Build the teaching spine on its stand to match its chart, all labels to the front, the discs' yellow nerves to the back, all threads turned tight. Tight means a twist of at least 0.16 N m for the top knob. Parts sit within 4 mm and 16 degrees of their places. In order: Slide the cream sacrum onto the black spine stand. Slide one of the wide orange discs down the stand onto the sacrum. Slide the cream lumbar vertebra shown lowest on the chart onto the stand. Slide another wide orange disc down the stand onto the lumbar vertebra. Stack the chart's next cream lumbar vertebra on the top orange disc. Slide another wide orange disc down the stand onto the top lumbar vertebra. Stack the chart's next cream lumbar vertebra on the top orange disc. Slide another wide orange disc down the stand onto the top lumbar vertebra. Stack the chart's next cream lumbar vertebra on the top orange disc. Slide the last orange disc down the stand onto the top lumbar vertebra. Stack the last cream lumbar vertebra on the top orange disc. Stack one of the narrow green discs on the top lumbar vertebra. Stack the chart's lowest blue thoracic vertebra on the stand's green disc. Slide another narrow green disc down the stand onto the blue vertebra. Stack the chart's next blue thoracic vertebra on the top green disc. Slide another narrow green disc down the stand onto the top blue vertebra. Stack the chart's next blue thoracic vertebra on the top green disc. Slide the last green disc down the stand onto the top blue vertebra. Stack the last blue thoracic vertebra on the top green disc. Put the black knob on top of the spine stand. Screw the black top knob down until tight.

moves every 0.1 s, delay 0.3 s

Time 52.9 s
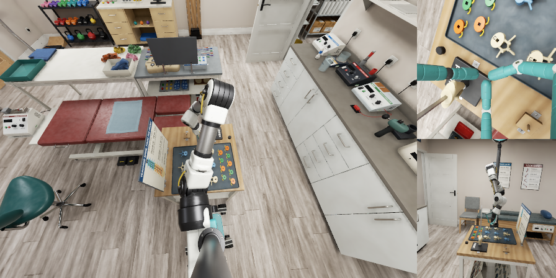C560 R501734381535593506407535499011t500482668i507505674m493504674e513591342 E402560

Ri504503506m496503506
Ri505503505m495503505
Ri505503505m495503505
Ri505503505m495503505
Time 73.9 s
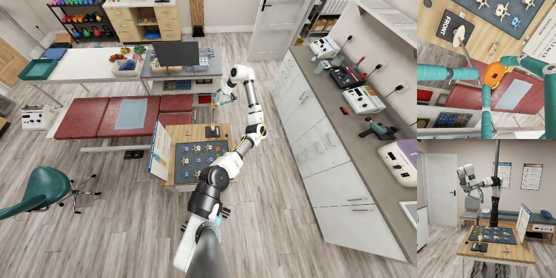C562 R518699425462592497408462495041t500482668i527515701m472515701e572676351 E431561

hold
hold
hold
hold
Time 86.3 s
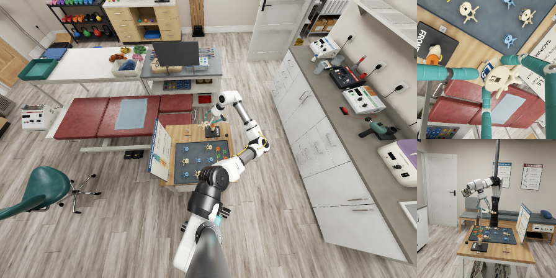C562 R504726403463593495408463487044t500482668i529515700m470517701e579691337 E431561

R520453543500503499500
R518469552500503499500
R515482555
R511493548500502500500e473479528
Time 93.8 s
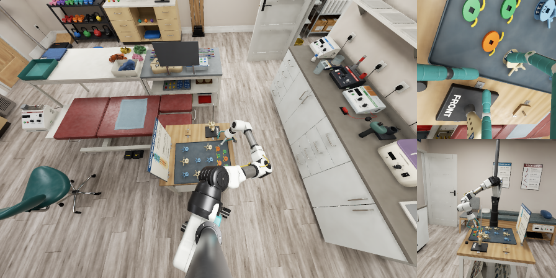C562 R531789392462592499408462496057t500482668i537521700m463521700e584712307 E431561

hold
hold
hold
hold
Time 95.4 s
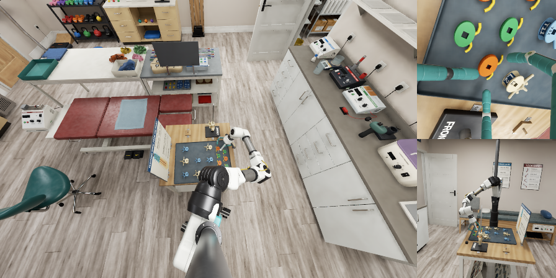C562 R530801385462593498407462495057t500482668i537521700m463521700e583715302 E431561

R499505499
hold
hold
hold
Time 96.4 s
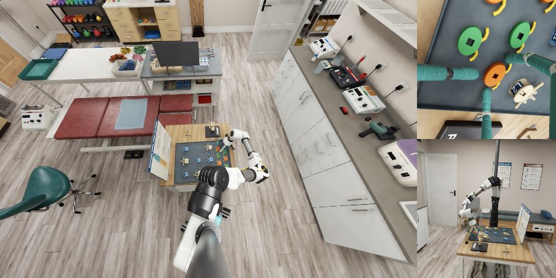C562 R530807385463593498407462495051t500482668i534520700m467519700e581718302 E431561

Ri496498500m505497500
Ri496498500m505497500
Ri496498500m505497499
Rm506496499
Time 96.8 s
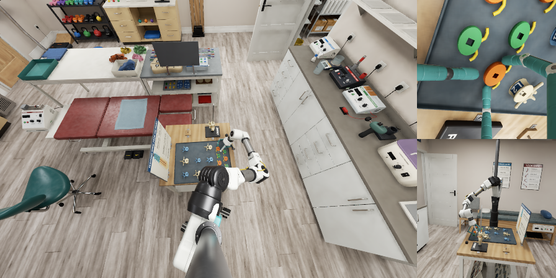C562 R530807385463593498407463495044t500482668i529517700m472516700e581718302 E431561

Rm507497499
hold
Rm507498499
Ri495499500
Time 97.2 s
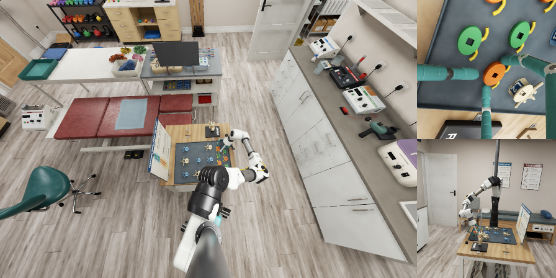C562 R530807386462593498407462495042t500482668i529516700m473515700e581718302 E431561

R499495499m506498499
R499486499e500498503
R498472500e504493504
R497457502e508488505
R496445505e512482509
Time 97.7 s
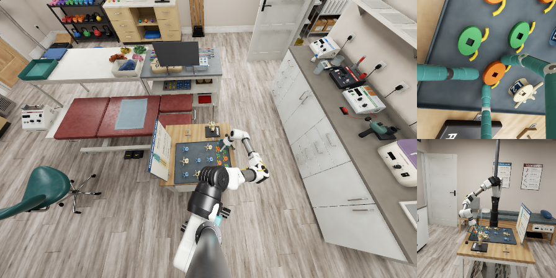C562 R530807385463593498407463495041t500482668i529516701m474514700e581718302 E431561

R495437509e512479515
R493433512e506485518
R492431515499499500500e500491521
R492431516e498490525
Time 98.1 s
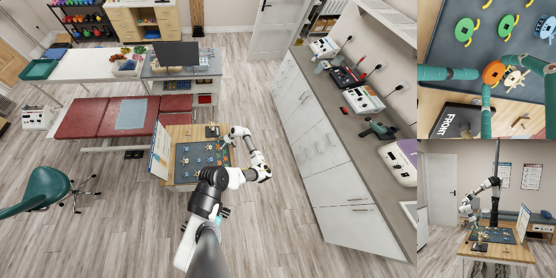C562 R530794387463593499407463496041t500482668i529516701m474514700e584714302 E431561

R492430517
R492431517
R491431517
R491431517
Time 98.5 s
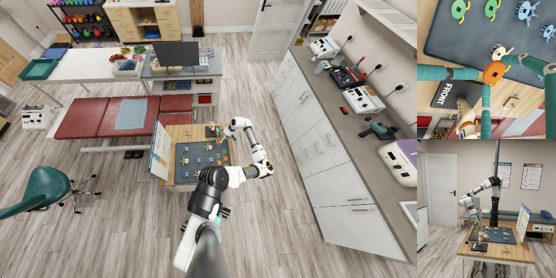C562 R528772391463593498407463495041t500482668i529516701m474514700e586710307 E431561

R491431517
R491432517
R491432517
R491431517e492473537
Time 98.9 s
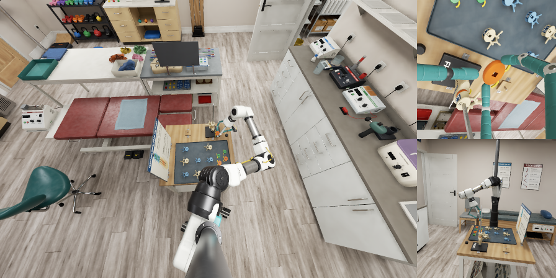C562 R526750397463593498407463495041t500482668i529516701m474514700e587702316 E431561

R491431517
R491431518
R491433521
R490438528
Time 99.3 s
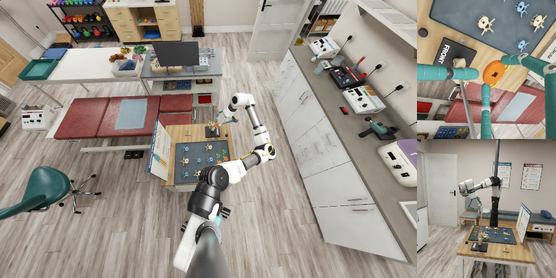C562 R523728403463593498407463495041t500482668i529516701m474514700e586693327 E431561

R489447539e470470547
R488460548500499500500e463473549
R489475554e461476545
R490487551e463478539
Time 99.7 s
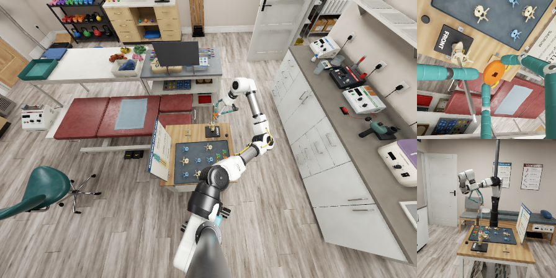C562 R521707411463593497407462495041t500482668i529516701m474514700e582683338 E431561

R493495543e467484531
R495498529e475489522
R497499515e485495512
hold
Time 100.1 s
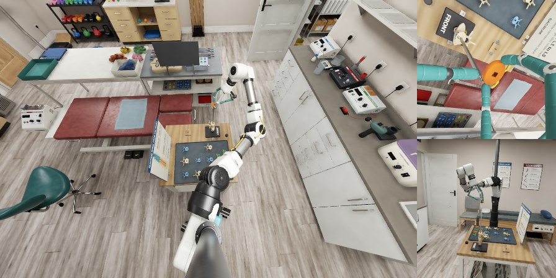C562 R518699427462592496408462494041t500482668i529516701m474514700e571675352 E431561

hold
hold
R499499499501500500500
R499499499
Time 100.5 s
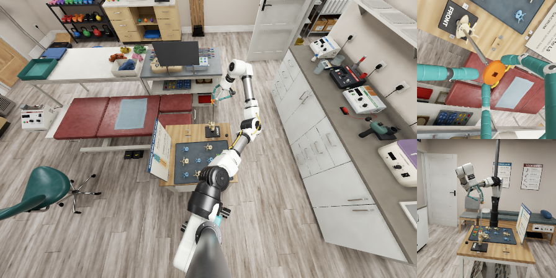C562 R517699433462593497408462494041t500482668i529516701m474514700e565672357 E431561

R499500499
R499502499
R498504499501499500500
R498505499
R498506499
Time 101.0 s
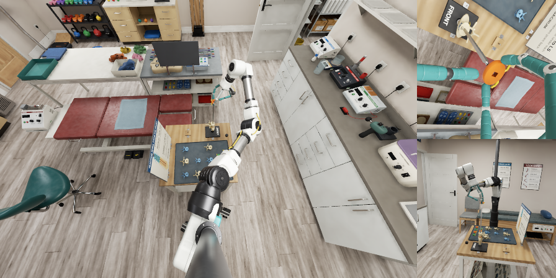C562 R517699433463593497408462494041t500482668i529516701m474514700e565673357 E431561

R499506499500499500500
R499506499
R499506499
R499506498
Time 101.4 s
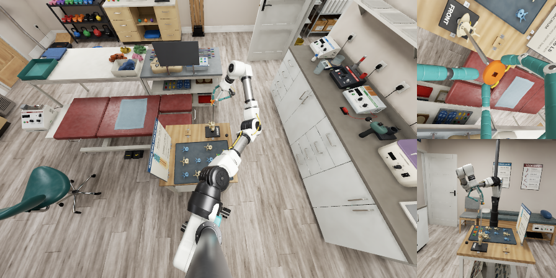C562 R516701433463593498408463493041t500482668i529516701m474514700e565673357 E431561

R499505498
hold
hold
hold
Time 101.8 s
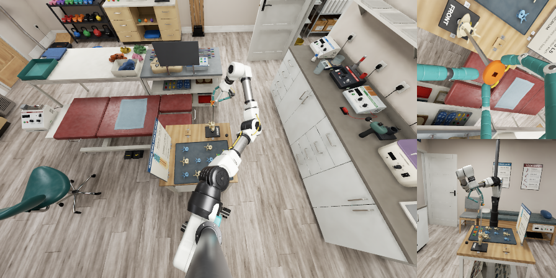C562 R516703433463593497408463492041t500482668i529516701m474514700e566674356 E431561

hold
hold
hold
R500498498
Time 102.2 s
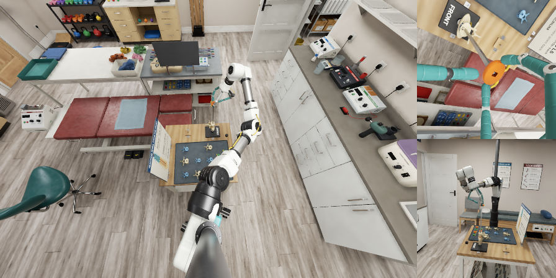C562 R516704433463593497408462492041t500482668i529515701m474514700e566674356 E431561

hold
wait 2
R499506498
R499513498
R499520498
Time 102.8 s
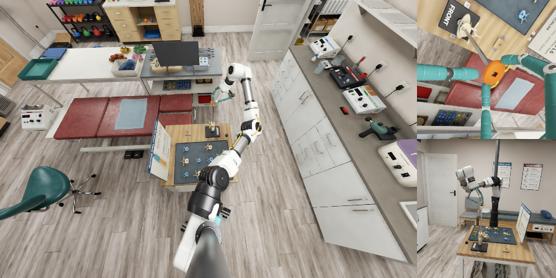C562 R516704433463593497408462492041t500482668i529515701m474514700e566674356 E431561

R500524498
R500531498
R500540498
R499553499
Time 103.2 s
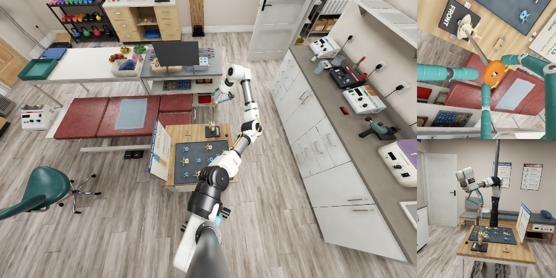C562 R516708433463593497408463492041t500482668i529515701m474514700e566676355 E431561

R499563499
R499570498
R499572498
R499573498
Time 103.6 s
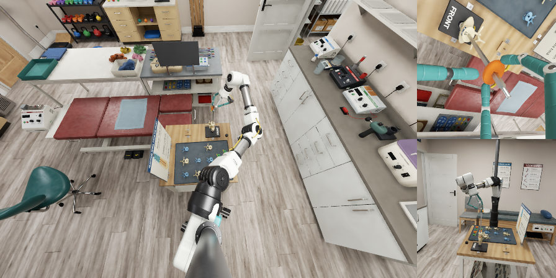C562 R517720433463593497408463492041t500482668i529515701m474513700e568680353 E431561

R500572498
R499567498
R500560498
R499546498
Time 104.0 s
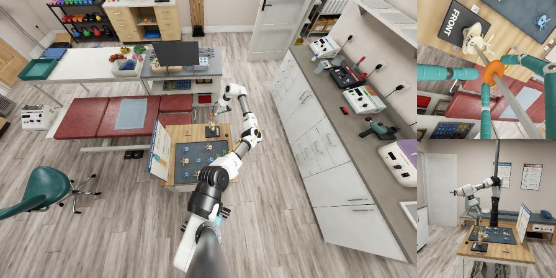C562 R516743433463593497408463492041t500482668i529515701m474513700e569688349 E431561

R499533498
R499519498
hold
hold
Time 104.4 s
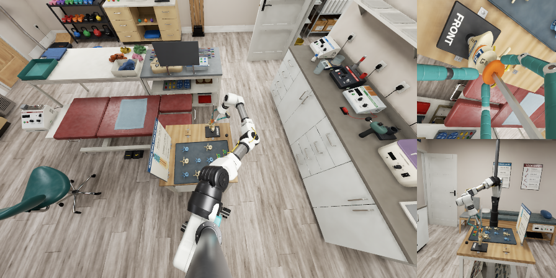C562 R516764433462593497408462492041t500482668i529515701m474513700e567695347 E431561

hold
Ri505503500m495503500
Ri506503501m494503501
Ri506504501m494504501
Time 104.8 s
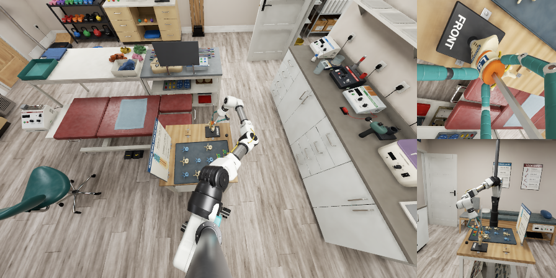C562 R516769433462593497408462492041t500482668i529515701m474513700e566697347 E431561

Ri504503500m495503500
Ri502502499m497503499
Ri502502499
Ri501502499m497503499
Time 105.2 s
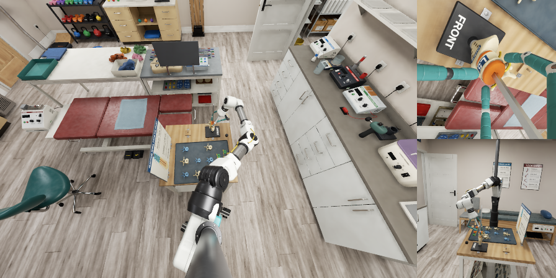C562 R516769433463593497408462492050t500482668i535519702m468517701e566697347 E431561

Ri500501499
hold
hold
R509497499
R520495499
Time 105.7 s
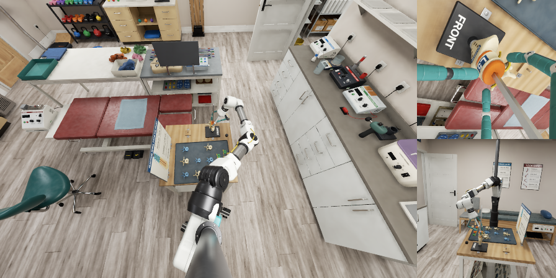C562 R516769433463593497408462492056t500482668i537521700m464521699e566697347 E431561

R533494494e505499496
R539494485
R535497468
R526500450
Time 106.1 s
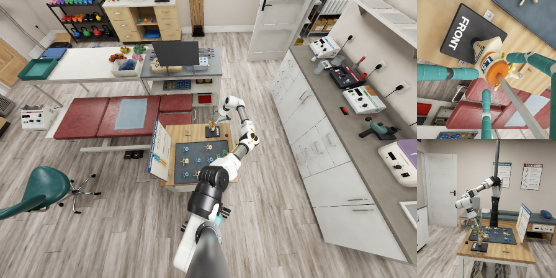C562 R520768434463593497408462492056t500482668i537521700m463521699e567696347 E431561

R515503436
R508506429
R500509427500501500500e525521442
R495513427499501500500e513531440
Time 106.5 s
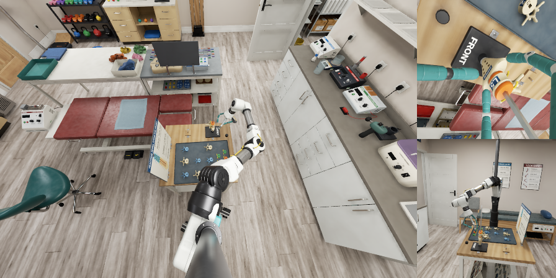C562 R531768423463593498408463492056t500482668i537521700m463521699e574698338 E431561

R489517428499502500500e506534441
R486519430e503529442
R483520430499502500500
R483520431499502501500
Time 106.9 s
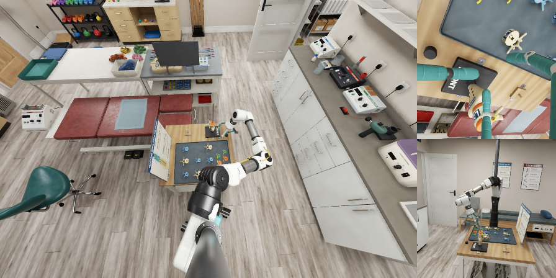C562 R531772401463593499407463493056t500482668i537521700m463521699e584704318 E431561

R483520431499502501500
R483521430499502501500
R483521430499502500500e490517438
R482521430499502500500e481522434
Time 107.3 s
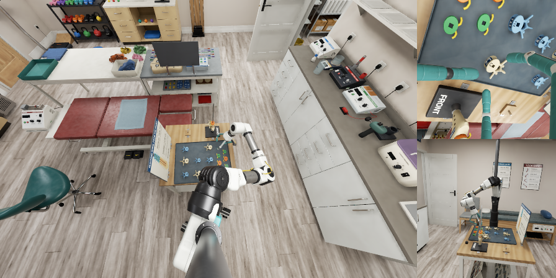C562 R527778379463593499407463496056t500482668i537521700m463521699e586712298 E431561

R481521431e478519433
R482520431499502500500e481509434
R483520433
R484518437499502500500
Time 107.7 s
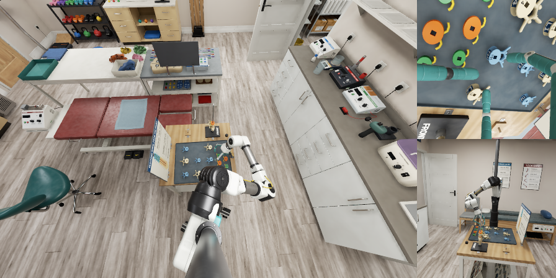C562 R522786357463593500407463498056t500482668i537521700m463521699e585717277 E431561

R486515446
R489512458500501500500
R492507474
R496503487
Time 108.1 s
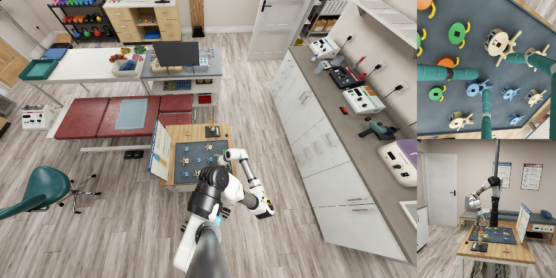C562 R517792336463593500407463500056t500482668i537521700m463521699e579719255 E431561

hold
hold
hold
hold
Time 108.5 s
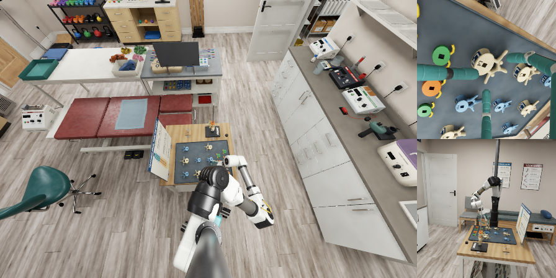C562 R515795328463593501407463501056t500482668i537521700m463521699e576717245 E431561

hold
hold
R498500500
hold
hold
R499500500
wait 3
R502507500500501500500
R504515501
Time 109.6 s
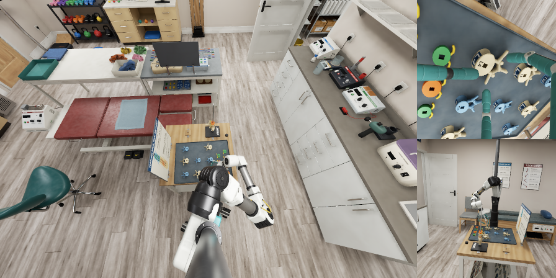C562 R515795328463593500407463501056t500482668i537521700m463521699e576717245 E431561

R505522501
R503524501
R501522500
R499519499
R499512499
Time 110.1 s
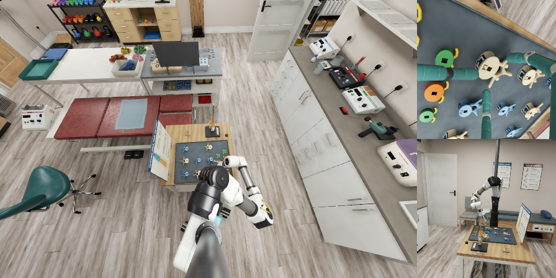C562 R517799328463593501407463502056t500482668i537521700m463521699e575718245 E431561

hold
hold
hold
hold
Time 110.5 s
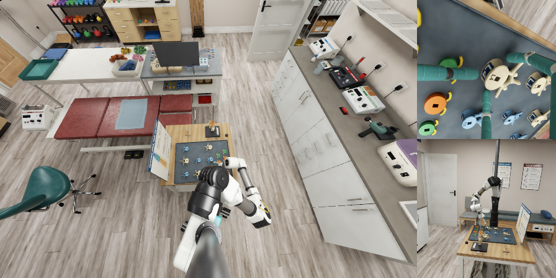C562 R517806328462593501407462501056t500482668i537521700m463521699e573720245 E431561

Ri489494500m510494500
hold
Ri490495499m510495500
Ri494497499m507497500
Ri490495498m511496499
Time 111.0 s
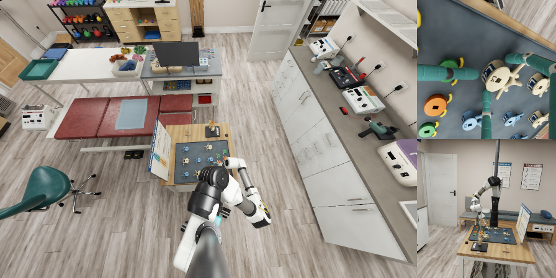C562 R517806329463593501407463502048t500482668i531518700m468518699e573720245 E431561

Ri487495498m513496499
Ri485495497m515495497
Ri483497497m516496497
Ri482499496
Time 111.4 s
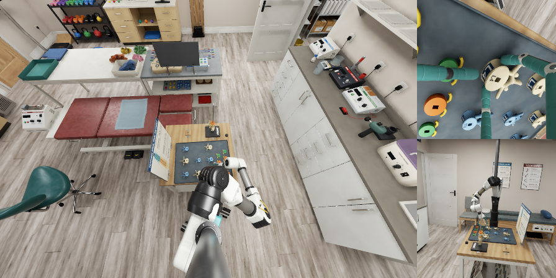C562 R517806329462593501407462502043t500482668i529515700m471515700e573720245 E431561

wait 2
R499490500
R499479500
R499462504
R499450510
R499442521
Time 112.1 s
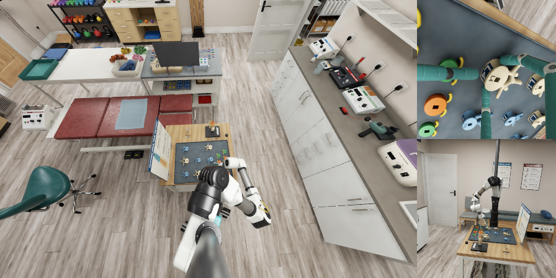C562 R517806329463593501407463502042t500482668i528514700m471515701e573720245 E431561

R499441532500499500500e514505538
R499441540e509512549
R499443545e508513557
R499443547500499500500e512506564
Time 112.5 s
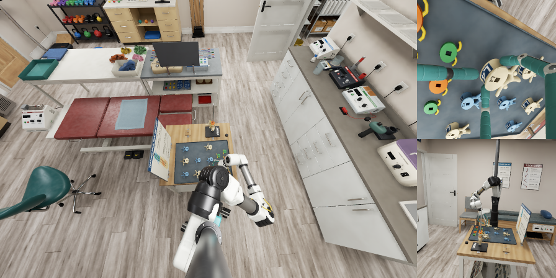C562 R517792332463593501407463502042t500482668i527515700m471514701e578716248 E431561

R499444547500499500500
R499444547500498500500
R499443547
R499443547e515478571
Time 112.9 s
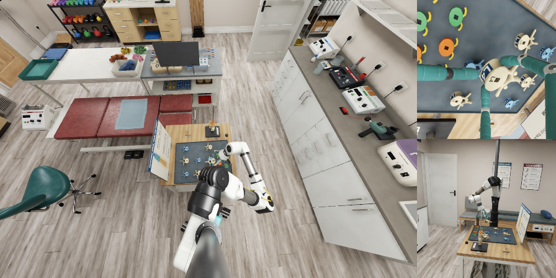C562 R517774345463593500407463501042t500482668i527515700m471514701e581719264 E431561

R499443547500499500500e514473570
R499444547
R498444547500499500500
R498444547500499500500
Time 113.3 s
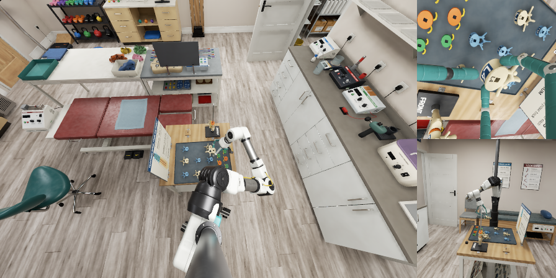C562 R517756360463593500407463499042t500482668i527515700m471514701e586716286 E431561

R498443547
R499443547501499500500
R499443547501499500500
R499444547501499500500
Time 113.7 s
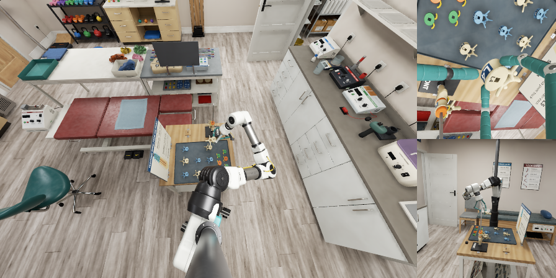C562 R517738375463593499407463498042t500482668i527515700m471514701e588706307 E431561

R498444547500499500500
R498445549500499500500
R498448551501498500500e475465553
R499455555e471467551
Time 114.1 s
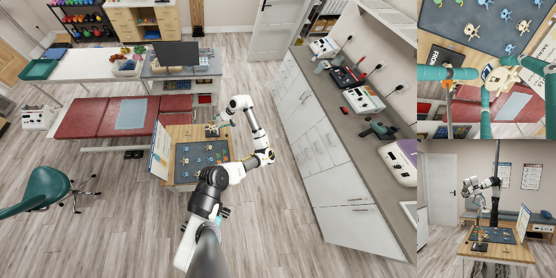C562 R518720391463593498407463497042t500482668i527515700m471514701e586696325 E431561

R499464560501499500500
R498476562
R498486561
R498494552501499499500
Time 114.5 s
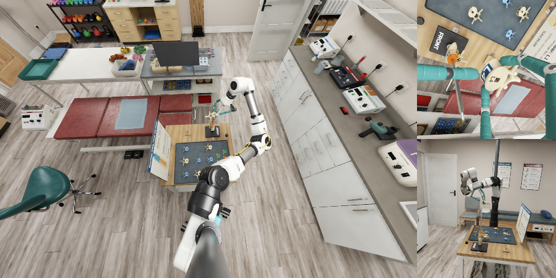C562 R518703407462593498408462495042t500482668i527515700m471514701e579684341 E431561

R499498540
R500499523e481489517
R500499510e490495508
Re494500504
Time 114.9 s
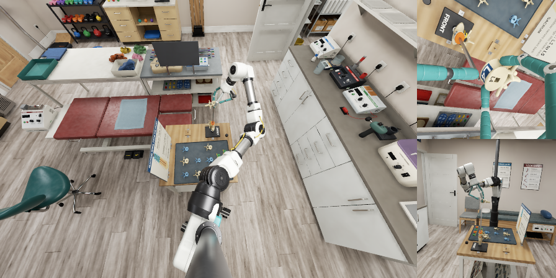C562 R517697427462592496408462495042t500482668i527515700m471514701e569673354 E431561

hold
hold
hold
R499500498501501501500
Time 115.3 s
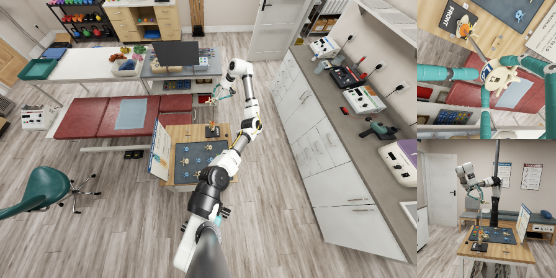C562 R517698433463593497407463494042t500482668i527515700m471514701e565671357 E431561

R499501498501502502500
R499503497501504503500
R499504497501504503500
R499505496500504503500
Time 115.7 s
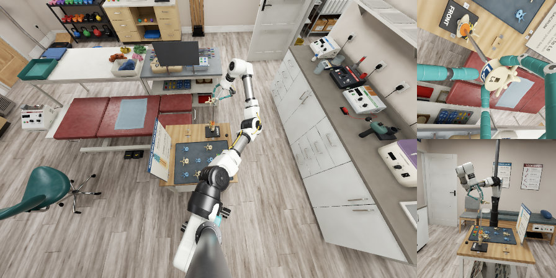C562 R517698433463593498407463494042t500482668i527515700m471514701e565672357 E431561

R499505496500504503500
R498506497500504503500
R499506498
R499507498
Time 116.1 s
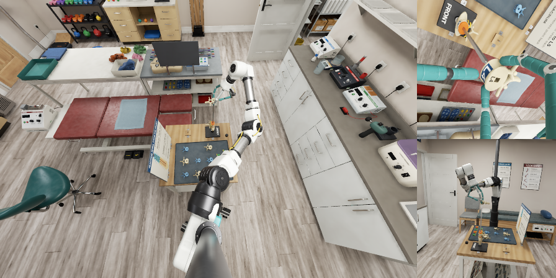C562 R517699433460592500408460497042t500482668i527515700m471514701e567674355 E431561

R499506498
R499505498
hold
hold
